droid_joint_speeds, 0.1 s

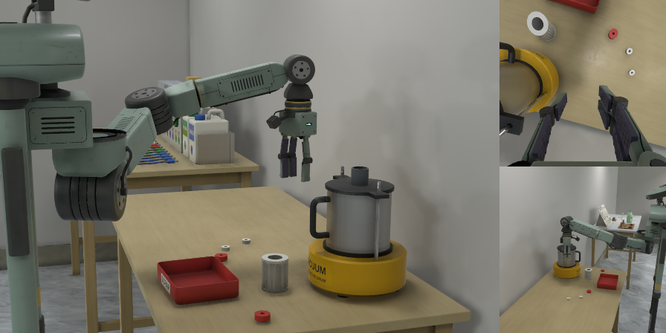R joints -70 106 80 76 76 104 152, 726 289 224, 0 0 -100, -32 95 0, 54. Torso joints 611. Base. Camera 153 -1314 557, 27 95 -19, 96 -27 0

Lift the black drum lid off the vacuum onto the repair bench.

[0.37, 0.19, -0.09, -0.10, -0.09, 0.15, 0.02, 0.55, 0.000, 0.000, 0.000, 0.00]
